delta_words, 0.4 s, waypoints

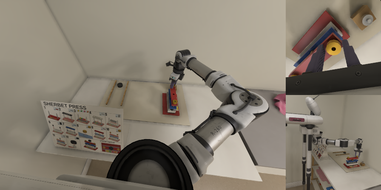R 223 511 526, 0 100 0, 62 0 79, 37. Base. Head 7 50. Camera 1460, 0 77 64, 100 0 0

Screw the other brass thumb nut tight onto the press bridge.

R right 0 ccw 54 B500500500
